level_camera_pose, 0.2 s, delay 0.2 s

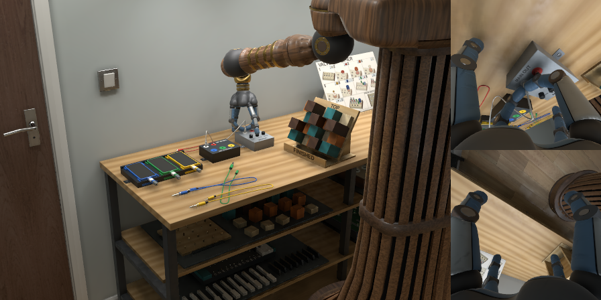R 885 655 2240, 0 100 0, -93 0 -38, 195, tips 0 -110 179, 109 0 179, 0 109 179, -109 0 179. L 81 883 2290, 4 95 -30, 91 9 41, 3, tips 0 10 162, 116 0 177, 1 -13 164, -115 0 177. Base. Camera 938, 0 39 92, 100 1 0
R721664810500600500407500462195t500500500i500500500m500500500r500500500 L520721823504595470591509541003t500500500i500500500m500500500r500500500 B500500500

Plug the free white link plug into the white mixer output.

L520721822504595470591509541006t500503500m499497500
